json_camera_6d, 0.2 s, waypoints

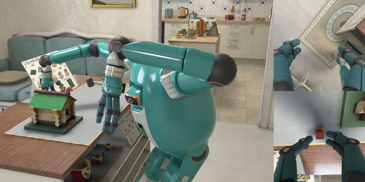R -504 58 1813, 1 95 30, -29 29 -91, 32, tips 0 -25 146, 12 24 147, -12 24 147. L -101 98 964, -22 97 8, -37 -16 91, 93, tips 0 56 146, 12 -55 147, -12 -54 147. Base. Camera 669, -1 -95 -30
{"right": {"position": [-0.504, 0.058, 1.813], "rotation": [0.958, 0.081, -0.276, -0.288, 0.294, -0.912], "gripper": 0.032, "thumb": [0.000, -0.025, 0.146], "index": [0.012, 0.024, 0.147], "middle": [-0.012, 0.024, 0.147]}, "left": {"position": [-0.101, 0.098, 0.964], "rotation": [-0.902, -0.169, -0.397, -0.373, -0.158, 0.914], "gripper": 0.093, "thumb": [0.000, 0.056, 0.146], "index": [0.012, -0.055, 0.147], "middle": [-0.012, -0.054, 0.147]}, "base": [0.000, 0.000, 0.000]}

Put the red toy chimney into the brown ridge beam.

{"right": {"position": [-0.505, 0.071, 1.817], "rotation": [0.956, 0.071, -0.284, -0.292, 0.288, -0.912], "gripper": 0.031, "thumb": [0.000, -0.025, 0.146], "index": [0.012, 0.024, 0.147], "middle": [-0.012, 0.023, 0.147]}, "left": {"position": [-0.101, 0.098, 0.964], "rotation": [-0.902, -0.169, -0.398, -0.373, -0.162, 0.914], "gripper": 0.095, "thumb": [0.000, 0.057, 0.146], "index": [0.012, -0.055, 0.147], "middle": [-0.012, -0.055, 0.147]}, "base": [0.000, 0.000, 0.000]}
